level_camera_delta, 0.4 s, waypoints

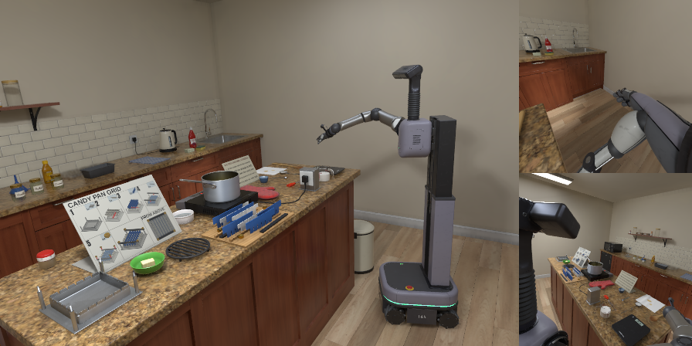R 397 497 2652, -70 70 9, 12 0 99, 81, tips 12 -31 89, 18 110 90, 3 111 91, -11 111 88. Base. Camera 657, -2 26 97, 100 8 0

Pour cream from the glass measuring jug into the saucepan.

R500500500t500500500i500500500m500500500r500500500 B553570459
